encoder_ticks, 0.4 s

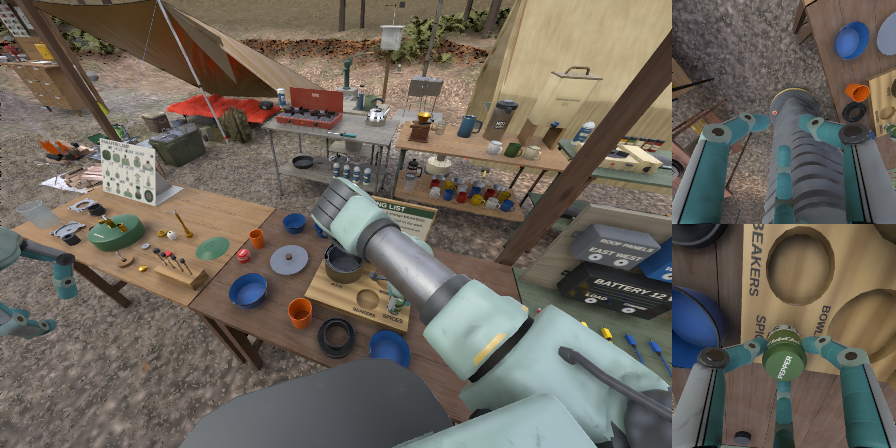R joints 89 -20 136 105 92 54 127, 415 -309 79, 0 0 -100, 58 -81 0, 45, tips 0 -30 148, 27 16 148, -27 16 148. L joints 120 67 -93 123 -114 131 -19, 353 331 463, 0 0 -100, 86 -50 0, 40, tips 0 28 147, 24 -14 147, -24 -14 147. Torso joints 495. Base. Head -15 42. Camera 107 -19 757, 71 -19 -67, -26 -97 0
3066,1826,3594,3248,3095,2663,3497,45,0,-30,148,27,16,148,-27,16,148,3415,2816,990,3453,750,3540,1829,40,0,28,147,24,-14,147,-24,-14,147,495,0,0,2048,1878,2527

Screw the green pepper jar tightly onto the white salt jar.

3060,1824,3591,3249,3107,2669,3399,28,0,-1,132,-9,-5,124,9,-5,124,3415,2816,990,3453,750,3540,1828,40,0,27,147,24,-14,147,-24,-14,147,495,0,0,2048,1878,2527
